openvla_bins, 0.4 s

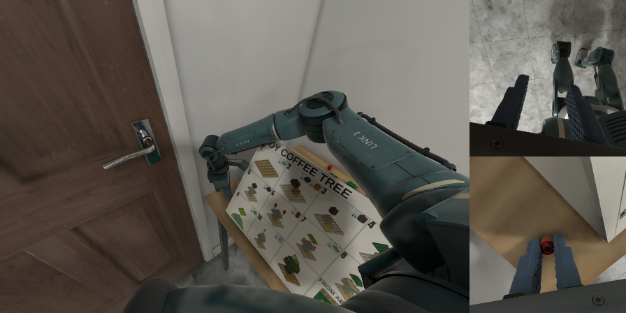R -23 128 659, 21 73 65, 7 65 -76, 15. L -344 7 76, 1 76 65, 95 -21 23, 42. Base. Camera 554, 0 -76 -65

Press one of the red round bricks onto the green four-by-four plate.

133 95 102 128 128 128 0 128 128 128 128 128 128 96 128 128 128
